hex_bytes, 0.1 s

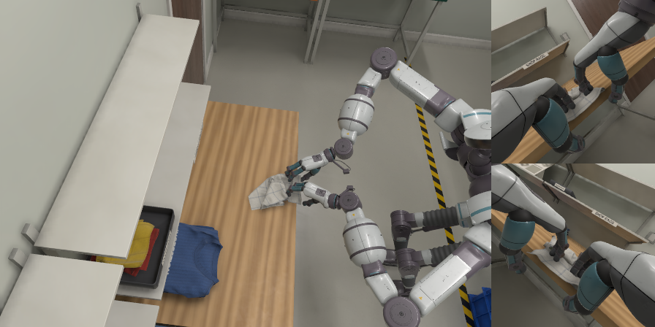R 333 1411 944, -44 89 -11, -87 -45 -21, 55, tips 21 21 153, 30 95 155, 6 97 154. L 334 1416 843, -43 88 20, 80 47 -37, 67, tips 21 -14 153, 30 -101 155, 5 -102 154. Base. Camera 2194, 5 81 58, 100 -7 0

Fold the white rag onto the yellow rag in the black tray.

7FB80480580080080084B80080080080080F8008008008007F27E380D800800800761800800800800800800800800800800800800
